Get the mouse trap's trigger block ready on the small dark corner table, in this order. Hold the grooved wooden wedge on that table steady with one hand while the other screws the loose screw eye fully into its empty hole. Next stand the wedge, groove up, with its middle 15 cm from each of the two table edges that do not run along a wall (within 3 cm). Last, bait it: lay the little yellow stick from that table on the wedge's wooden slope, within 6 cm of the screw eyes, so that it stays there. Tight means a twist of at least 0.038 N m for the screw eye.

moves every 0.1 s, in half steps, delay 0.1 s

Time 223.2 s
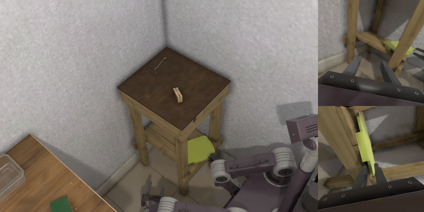C550 R541940517456513589494401512022e543874455 L462936475516530594599500483060e481859404

hold
hold
hold
R500500500493498496496
R501502498485498492500
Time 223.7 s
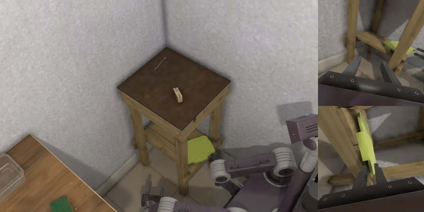C550 R541940517457515589494401513022e543873455 L462936475516531594599500483060e481859404

R500504500476496487500
R500506500471496485496
R502504501474496488500
R502504501479498490496
R497502503
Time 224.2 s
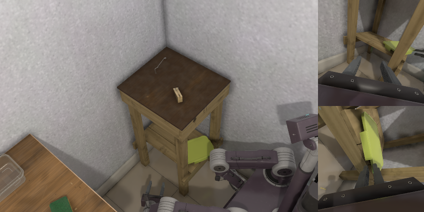C550 R541941517457538582483407533010e542860462 L462936475516530594599500483060e481859404

R495500506497500497497
R492498515
R489498522500500500497
R485498524
R485500524
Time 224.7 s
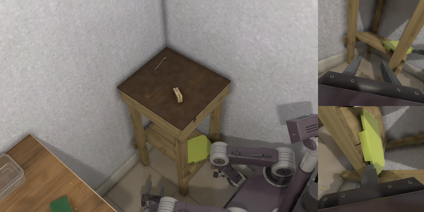C550 R539941520458541581481409536000e542856469 L462936475516531594599500483060e481859404

R485500527
R485498527
R483498525
R483498525
R486500525
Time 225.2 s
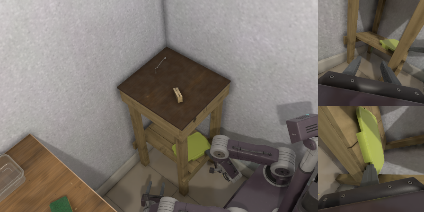C550 R535941527458541581481409536000e544853477 L462936475516531594599500483060e481859404

R485500524
R485498524
R483498525
R485498527
R485498527
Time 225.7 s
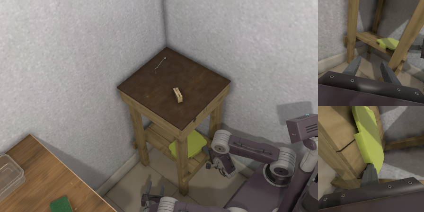C550 R530941534458541581481409536000e547851484 L462936475516531594599500483060e481859404

R485500524
R485500524
R485500524
R485498527
R487498524
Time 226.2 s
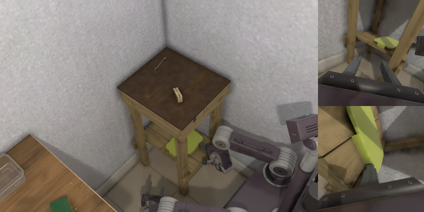C550 R526942541458541581481409536000e549850488 L462936475516531594599500483060e481859404

R489498519
R491498513
hold
R505490491
R513482476
